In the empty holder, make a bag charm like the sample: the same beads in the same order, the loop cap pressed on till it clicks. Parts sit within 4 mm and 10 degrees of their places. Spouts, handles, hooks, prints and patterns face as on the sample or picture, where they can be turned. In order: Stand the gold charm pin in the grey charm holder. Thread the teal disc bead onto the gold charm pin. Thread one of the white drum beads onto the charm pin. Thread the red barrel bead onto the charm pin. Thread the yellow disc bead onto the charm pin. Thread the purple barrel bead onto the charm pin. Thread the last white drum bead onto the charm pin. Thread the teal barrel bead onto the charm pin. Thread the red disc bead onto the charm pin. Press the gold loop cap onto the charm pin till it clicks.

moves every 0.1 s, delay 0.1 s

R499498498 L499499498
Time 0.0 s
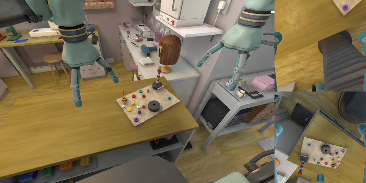C543 R574561340500600500406500466142t500418647i571541647m429541647e612496280 L461565329500600500594500533142t500582647i571459647m429459647e404518287 E480543

B500500504
B499502515
B498503531
R498498498 B497505547
B496506559
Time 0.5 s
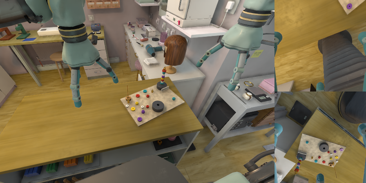C543 R573561340500600500406499466142t500418647i571541647m429541647e612496279 L460565328500600500594500533142t500582647i571459647m429459647e405518289 E480543

B495508569
B494508575
B494508578
B494507576
B495507572
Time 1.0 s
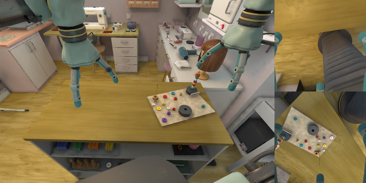C543 R574560340500600500406500466142t500418647i571541647m429541647e614496278 L461565328500600500594500533142t500582647i571459647m429459647e407518290 E480543

B496506563
B497505552
B498504538
B498503522
hold
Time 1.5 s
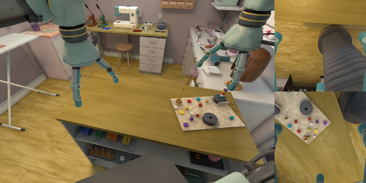C543 R574560340500600500406500466142t500418647i571541647m429541647e613496280 L461565329500600500594500533142t500582647i571459647m429459647e406518288 E480543

hold
hold
hold
hold
hold
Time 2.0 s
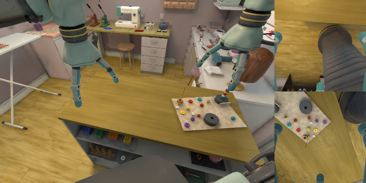C543 R574561340500600500406500466142t500418647i571541647m429541647e612496281 L461565329500600500594500533142t500582647i571459647m429459647e404518288 E480543

hold
hold
hold
hold
R499503499e498504503 L499503499e501505501
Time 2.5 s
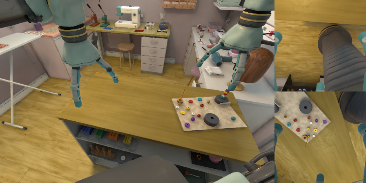C543 R574560340500600500406500466142t500418647i571541647m429541647e612496281 L461565328500600500594500533142t500582647i571459647m429459647e404518288 E480543

R499511498e498512503 L499511498e501513501
R499521498e499521503 L499522498e501523501
R499528498e500528504 L499529498e500529502
R500530499e500529504 L499530499e500531502
R500528499e500528504 L499528499e500529501
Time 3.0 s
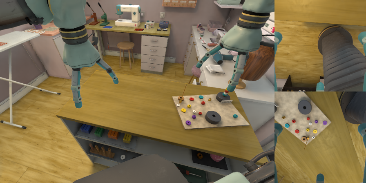C543 R574562340500600500406500466142t500418647i571541647m429541647e612496281 L461567329500600500594500533142t500582647i571459647m429459647e404518288 E480543

R499522498e498525502 L499523498e502525500
R499513498e497519501 L499514498e503518500
hold
hold
hold
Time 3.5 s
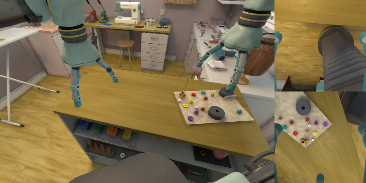C543 R574560340500600500406500466142t500418647i571541647m429541647e612496281 L460565328500600500594500533142t500582647i571459647m429459647e404518287 E480543

hold
hold
E499500
E486497
R499499498 E458492
E424486
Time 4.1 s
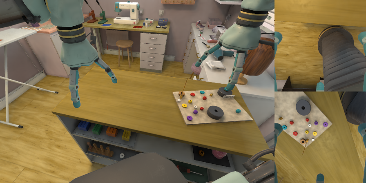C543 R571560342500600500407500464142t500418647i571541647m429541647e611496283 L458565328500600500594500535142t500582647i571459647m429459647e403518285 E479542

L500499498 E395481
E383478
E391480
E419485
hold
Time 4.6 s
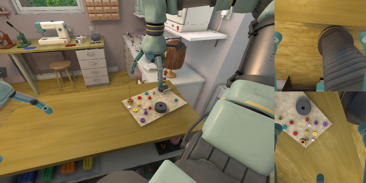C537 R507563362500600500436500423142t500418647i571541647m429541647e570499330 L415567295500600500564500576142t500582647i571459647m429459647e387520231 E450537

hold
hold
hold
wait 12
R497499501t500508500i493496500m507496500
R493499504t500512500i490494500m510494500
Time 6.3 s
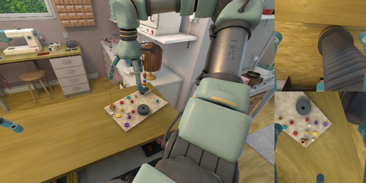C536 R492563362500600500445500417142t500418647i571541647m429541647e558499337 L408568285500600500555500583142t500582647i571459647m429459647e388521218 E443536

R489499507t500511500i490495500m510495500
R487499508501499500500t500508499i491495499m509495499
R485503509t500506500i491495500m509495500
R482507511t500505500i491494500m509494500
R480511513t500506500i490494500m510494500
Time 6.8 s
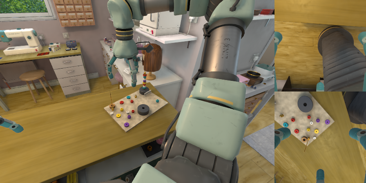C536 R488564365500600500445500416114t500434647i556532647m444532647e553498339 L408568285500600500555500583142t500582647i571459647m429459647e388521218 E443536

R478514515t500507500i490494500m510494500
R477515515500499500500t500508500i490494500m510494500
R478516514t500508500i490494498m510494498
R478517514t500508500i490494494m510494494
R479518514500499501500t500508500i490494490m510494490
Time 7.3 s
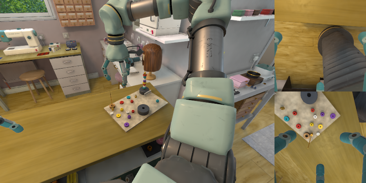C536 R479569371501600500446500416084t500444647i541523646m459523646e543499344 L408568284500600500555500583142t500582647i571459647m429459647e388521218 E443536

R479519513t500508500i489494488m511494488
R480520513t500512494i490494491m510494491
R481521512501499500500t500512491i491495496m509495496
R482522512t500511488i498499499m502499499
R483522511t500512491i497498500m503498500
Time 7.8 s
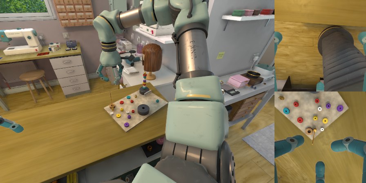C536 R470578377500600500447500415047t500461642i524514633m476514633e533503348 L408568284500600500555500583142t500582647i571459647m429459647e388521218 E443536

R485521510t500509495
R489519507500499501500t500507498
R492516505t500499502i497498499m503498499
R495514503t500502499i488493493m512493493
R496513502t500500499i500501500m500501500
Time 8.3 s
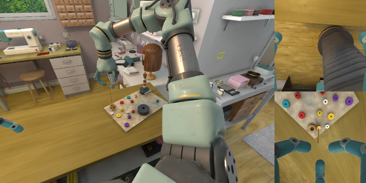C536 R464587381500600500448500414034t500473633i521512633m479512633e526508351 L408568284500600500555500583142t500582647i571459647m429459647e388521218 E443536

R498509500t500503499i503502502m497502502
hold
hold
hold
hold
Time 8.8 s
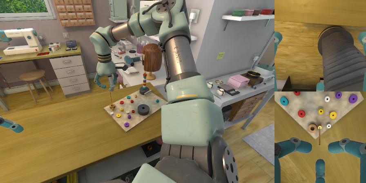C536 R463591382500600500448500414032t500475633i521512633m479512633e524509353 L408568284500600500555500583142t500582647i571459647m429459647e388521218 E443536

hold
hold
R500497498
hold
R501496497
hold
R501498498
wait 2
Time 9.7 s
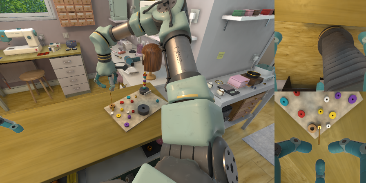C536 R463590382500600500448500414032t500475633i521512633m479512633e524509353 L408568284500600500555500583142t500582647i571459647m429459647e388521218 E443536

R500508499t500506500i495497500m505497500
R500518499e495513507
R500531499t500505500m505497500e493519510
R500538500t500504500i496497500m504497500e492522512
R500542500t500503500e490523512
R500543499t500500499i498499499m502499499e490523511
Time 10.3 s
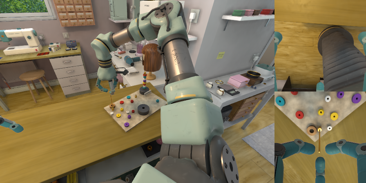C536 R463599382500600500448500414020t500482633i516509633m485509633e523513355 L408568284500600500555500583142t500582647i571459647m429459647e388521218 E443536

R501537498t500502498i495498497m505498497e491521509
R501527498t500501500i499500500m501500500e492517507
R501514498
hold
hold
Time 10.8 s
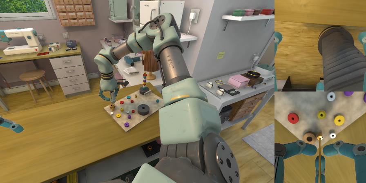C536 R463613382500600500448500414014t500484632i512507632m488507632e521521358 L408568284500600500555500583142t500582647i571459647m429459647e388521218 E443536

Rt500504500i496498500m504498500
Rt500505500i496497500m504497500
Rt500505500i495497500m505497500
Rt500505500i495497500m505497500
Rt500505500i495497500m505497500
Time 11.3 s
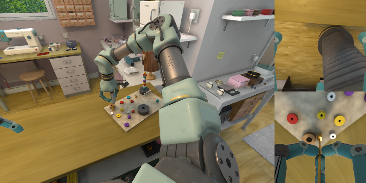C536 R463614382500600500448500414005t500489633i509505633m491505633e521521358 L408568284500600500555500583142t500582647i571459647m429459647e388521218 E443536

Rt500505500i496498500
Rt500501498i497499497m503498497
Rt500502497i496498495m504498495
hold
Rt500502498i497498497m504498497
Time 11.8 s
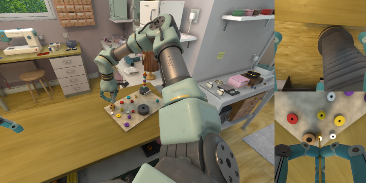C536 R463614382500600500448500414000t500491632i507504633m493504633e521521358 L408568284500600500555500583142t500582647i571459647m429459647e388521218 E443536

hold
hold
R500490499
R502482499
R510476498
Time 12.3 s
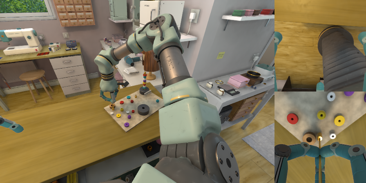C536 R463613382500600500448500414000t500491632i507504632m493504633e521521358 L408568284500600500555500583142t500582647i571459647m429459647e388521218 E443536

R520476497
R530480497
R535483497
R540486497
R545488497
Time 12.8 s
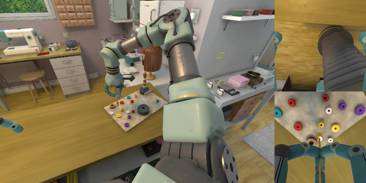C536 R472605382499600500448500414000t500491632i507504632m493504633e530517356 L408568284500600500555500583142t500582647i571459647m429459647e388521218 E443536

R549490496
R552492496
R553494495e549510491
R552497496
R547500496
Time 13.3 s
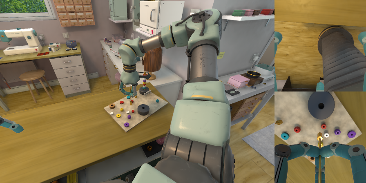C536 R492602381499600500448500414000t500491632i507504632m493504633e551517353 L408568284500600500555500583142t500582647i571459647m429459647e388521218 E443536

R542503496
R533505496
R525507497
R515505497
hold
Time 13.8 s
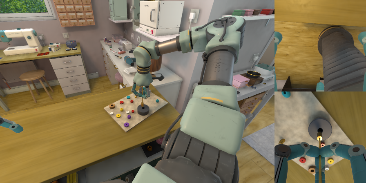C536 R507604380499600500448500414000t500491632i507504632m493504633e565521348 L408568284500600500555500583142t500582647i571459647m429459647e388521218 E443536

hold
R501498499
hold
hold
R500501498
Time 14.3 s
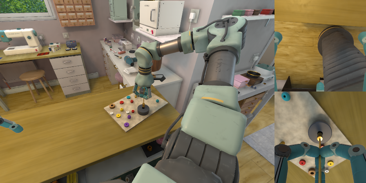C536 R508605380500600500448500414000t500491632i507504632m493504633e566521348 L408568284500600500555500583142t500582647i571459647m429459647e388521218 E443536

R500503498
R499505498
R500505498m504499497
R500505498
R501504498
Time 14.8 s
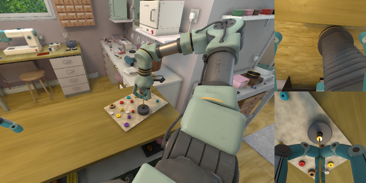C536 R508606380500600500448500414000t500491632i507504632m493504633e566522348 L408568284500600500555500583142t500582647i571459647m429459647e388521218 E443536

hold
hold
R500499499
hold
hold
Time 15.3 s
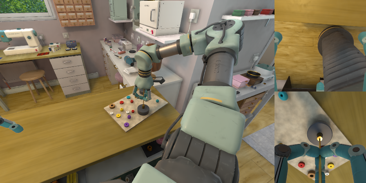C536 R508608380500600500448500414000t500491632i507504632m493504632e566523349 L408568284500600500555500583142t500582647i571459647m429459647e388521218 E443536

hold
R501502498
R501505498
R501507498
R501506498t500501499i497498498m504500498
Rt500501500i499499500m501500500
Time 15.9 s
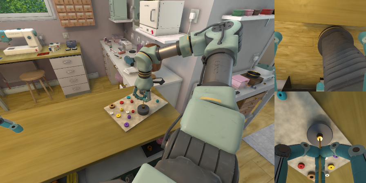C536 R508609380500600500448500414000t500491632i507504632m493504632e566524349 L408568284500600500555500583142t500582647i571459647m429459647e388521218 E443536

R501501499t500499500i501500500m499500500
Rt500498500i502501500m498501500
Rt500496500i503502500m497501500
Rt500496500i504503500m496502500
Rt500494500i507504500m493504500
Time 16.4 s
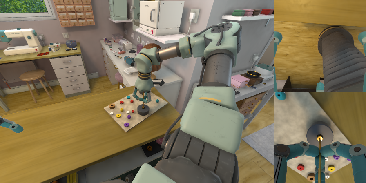C536 R508611380500600500448500414005t500489632i509505633m491505633e566525350 L408568284500600500555500583142t500582647i571459647m429459647e388521218 E443536

Rt500495500
hold
hold
R500485498500498500500t500493500i506503500m494504500
R500470498500496500500
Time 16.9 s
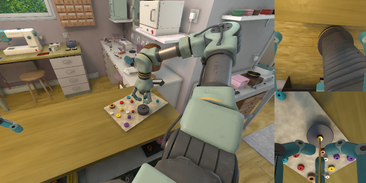C536 R508611380500600500448500414019t500482632i515509633m485508633e566525350 L408568284500600500555500583142t500582647i571459647m429459647e388521218 E443536

R500450498500494500500i504503500
R500438499500492500500
R495436505500492500500
R490445513500492500500
R480470525500492500500
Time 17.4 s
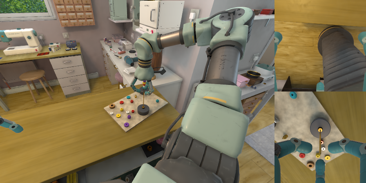C536 R507593381500600500456500410032t500476632i520512633m479512633e565514345 L408568284500600500555500583142t500582647i571459647m429459647e388521218 E443536

R473497536500491500500
R469523542500491500500
R469539543500491500500
R471549540501491500500
R473553537501491500500
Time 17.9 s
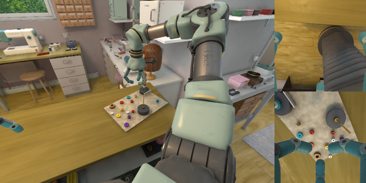C536 R497592395500600499467500406032t500476632i520512633m479512633e550514351 L408568285500600500555500583142t500582647i571459647m429459647e388521218 E443536

R475556535501490501500
R477556532501491501500
R482551525501492501500
R487542518501494501500
R493526509
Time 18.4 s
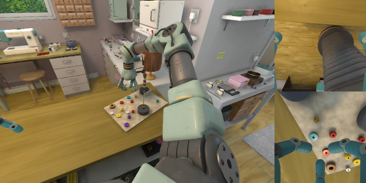C536 R487614409501600499479499402032t500476632i520512633m479512633e531528361 L408568284500600500555500583142t500582647i571459647m429459647e388521218 E443536

hold
hold
R501498498501500500500
hold
hold
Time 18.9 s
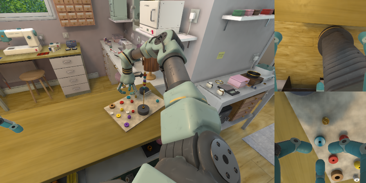C536 R485621412500600500482500402032t500476632i520512633m479512633e527533362 L408568284500600500555500583142t500582647i571459647m429459647e388521218 E443536

R500509499
R500519499
R500526498
R500524498t500505500i496498500m504498500
R501516498t500506500i496497500m505497500
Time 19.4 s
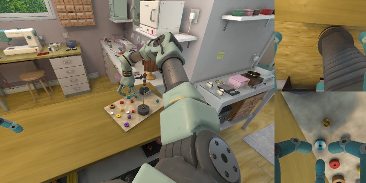C536 R485626412500600500482500402032t500476632i520512633m479512633e526535363 L408568284500600500555500583142t500582647i571459647m429459647e388521218 E443536

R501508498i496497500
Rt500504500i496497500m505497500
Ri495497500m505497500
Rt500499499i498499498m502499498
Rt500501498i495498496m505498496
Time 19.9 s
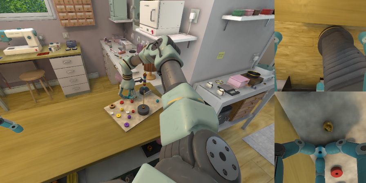C536 R485630412500600500482500402021t500482633i516509634m484509634e525538364 L408568284500600500555500583142t500582647i571459647m429459647e388521218 E443536

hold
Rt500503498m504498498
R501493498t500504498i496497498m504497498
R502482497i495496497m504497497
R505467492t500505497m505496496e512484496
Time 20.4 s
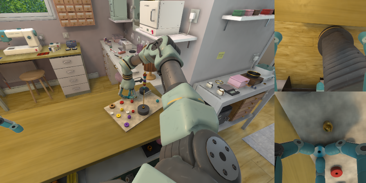C536 R485630412500600500482500402020t500480632i515509632m485509632e525538364 L408568284500600500555500583142t500582647i571459647m429459647e388521218 E443536

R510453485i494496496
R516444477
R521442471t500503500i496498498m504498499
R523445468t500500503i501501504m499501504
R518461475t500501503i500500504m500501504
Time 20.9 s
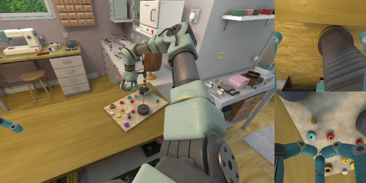C536 R490611405500600501482501402007t500486630i509505628m491505629e536527360 L408568284500600500555500583142t500582647i571459647m429459647e388521218 E443536

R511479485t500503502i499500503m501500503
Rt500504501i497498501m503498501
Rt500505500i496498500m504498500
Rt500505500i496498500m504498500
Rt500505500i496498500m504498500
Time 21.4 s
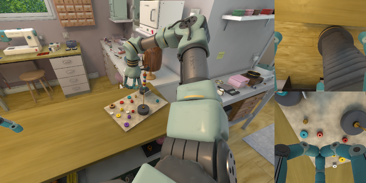C536 R493604400500600500482500402002t500491632i507504633m493504633e544521356 L408568284500600500555500583142t500582647i571459647m429459647e388521218 E443536

Rt500501500i501501500m499500500
R498499503t500489499i509505499m491505499
R493502510500501500500t500483501i514508499m486508499
R487515520500502500500t500486501
R482533528500504500500t500493500
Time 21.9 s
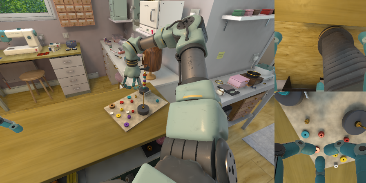C536 R492605403500600500482500402022t500479634i516509633m484509633e542521357 L408568284500600500555500583142t500582647i571459647m429459647e388521218 E443536

R483544527
R487544521501503500500t500500499
R492531511501502501500
hold
hold
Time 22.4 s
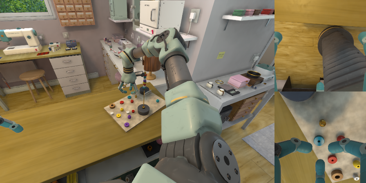C536 R487620411501600500478500403032t500476633i521512633m479512633e529531362 L408568284500600500555500583142t500582647i571459647m429459647e388521217 E443536

R501499498
hold
hold
R500509499
R500519499
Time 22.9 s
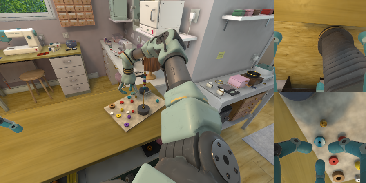C536 R486621412500600500477500403032t500476633i521512633m479512633e529532362 L408568284500600500555500583142t500582647i571459647m429459647e388521218 E443536

R500526498
R500525498t500505500i496498500m504498500
R500516498i495497500m505497500
R500508498t500505500
Rt500504500i495497500m505497500
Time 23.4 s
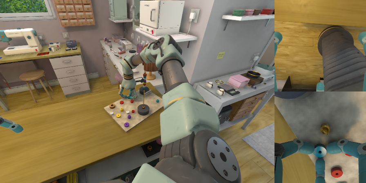C536 R486630412500600500477500403024t500480633i517510633m482510633e527537363 L408568284500600500555500583142t500582647i571459647m429459647e388521218 E443536

Rt500501500i495497500m505497500
R501499498t500500499i498499498m502499498
Rt500502497i495498496m505498496
hold
Rt500502499i496498498m504498498
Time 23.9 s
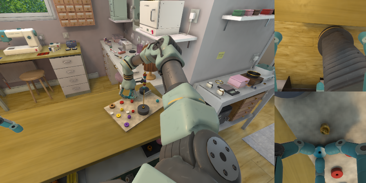C536 R486631412500600500477500403020t500481632i516509632m484509632e526538364 L408568284500600500555500583142t500582647i571459647m429459647e388521218 E443536

R502494497i496497498m504498498
R503484496t500503498i495497497m505498497
R506469491500499500500t500504498m506497497
R511455483500497500500i494496496m506497496e524474492
R517447475500494500500e535469488
